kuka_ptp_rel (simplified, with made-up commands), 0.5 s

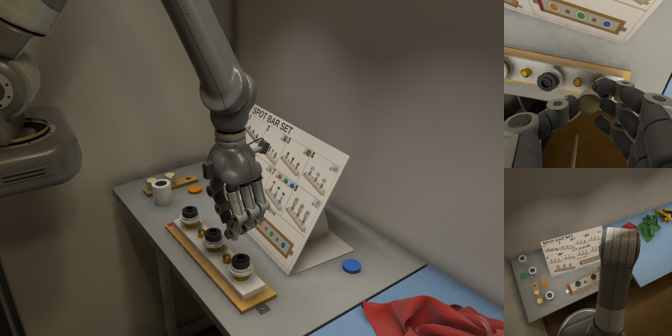R joints 15 30 -18 127 14 31 18, 418 -219 156, 0 1 -100, 22 -98 -1, 29, tips 0 -26 175, 30 21 177, 0 26 178, -30 22 177. Torso joints 868. Camera 76 -922 664, 43 78 -45, 87 -49 -2

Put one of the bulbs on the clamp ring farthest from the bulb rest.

PTP_REL {A1 4.95, A2 2.53, A3 0.92, A4 -2.26, A5 0.82, A6 -0.27, A7 -4.40}
GRIP(14.5)
